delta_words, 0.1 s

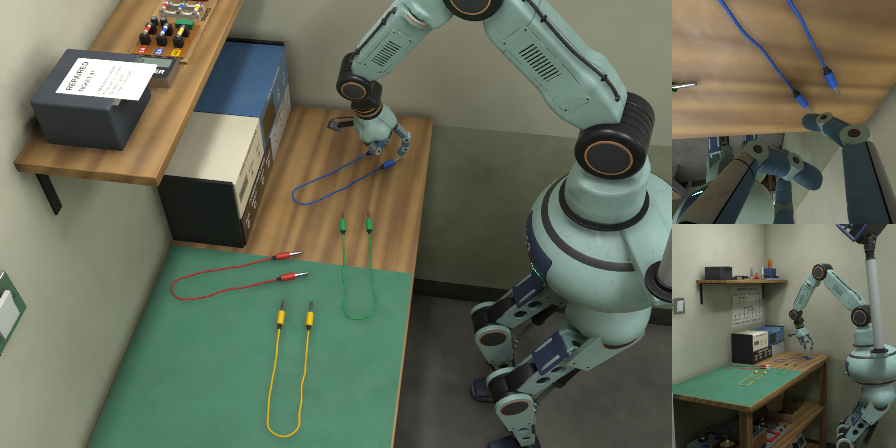R 87 1122 1194, 26 95 14, 53 -27 80, 46, tips 0 28 102, 28 16 147, -28 16 147. Base. Camera 1211, -2 75 66, 100 2 0

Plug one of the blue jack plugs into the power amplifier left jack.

R left 4 down 13 away 27 tipaway 5 cw 13 tipleft 1 close 1t500500500i500500500m501500500
